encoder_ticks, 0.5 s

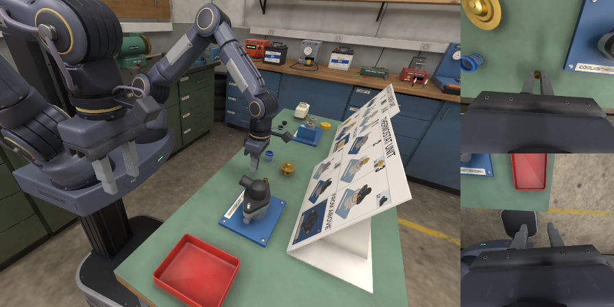R joints 5 2 8 105 -21 75 9, 372 -271 244, 0 0 -100, 0 -100 0, 40. L joints -9 47 1 88 -26 53 20, 523 129 47, -1 0 -100, -13 -99 0, 12. Torso joints 529. Camera 642 -484 493, -28 80 -54, 93 36 6
2100,2070,2137,3243,1807,2903,2153,40,1943,2579,2062,3046,1748,2647,2280,12,529

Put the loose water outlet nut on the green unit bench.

2099,2070,2138,3243,1807,2903,2153,40,1963,2616,2068,3056,1722,2599,2216,22,529
